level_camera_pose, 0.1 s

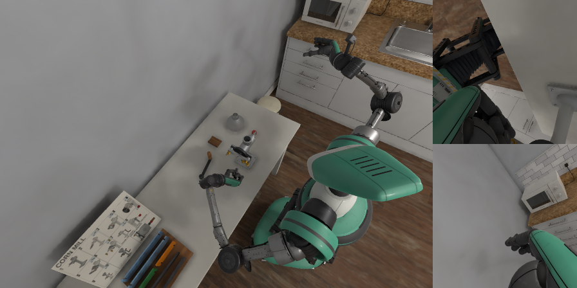R 362 632 848, -79 27 55, 58 2 82, 96, tips 15 -12 123, 21 106 124, 4 106 125, -13 107 122, -28 104 102. L 17 1066 460, 51 25 82, -55 -64 54, 0, tips 21 -43 80, 19 -38 120, 6 -44 75, -10 -40 66, -22 -39 59. Base. Camera 1257, -8 86 51, 100 9 0
R590658462421527555558502582096t500500500i500500500m500500500r500500500l500500500 L504767365551525582445436554000t500500500i500500500m500500500r500500500l500500500 B500500500

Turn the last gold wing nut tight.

L495767367552520583448430549000t500499500i499494503m500500501
